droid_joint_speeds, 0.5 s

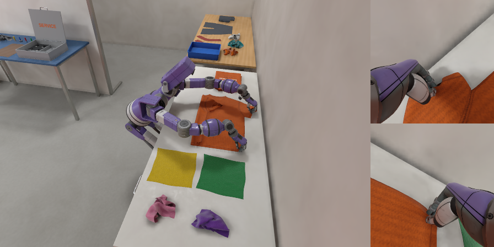R joints 130 27 -88 59 -113 60 -141, 765 -166 817, 4 1 -100, 100 -3 4, 3, tips 16 36 125, 21 53 126, 4 54 126, -12 53 122. L joints 126 35 -80 48 72 -57 16, 776 297 814, 4 0 -100, -100 -1 -4, 0, tips 16 -47 119, 21 -58 124, 5 -56 123, -12 -56 122. Torso joints 220. Base. Camera 764 -1293 1956, -26 71 -66, 93 36 2

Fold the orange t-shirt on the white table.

[0.00, 0.03, 0.00, 0.05, -0.01, 0.01, 0.03, 1.00, 0.005, 0.049, -0.022, -0.003, -0.027, -0.014, 0.000, -0.015, -0.008, 0.000, -0.006, 0.000, 0.00, 0.04, -0.01, 0.08, -0.02, -0.01, 0.05, 1.00, 0.000, -0.004, -0.002, 0.000, 0.004, -0.002, -0.001, 0.005, -0.001, 0.000, 0.004, 0.000, 0.000, 0.000, 0.000, 0.000]
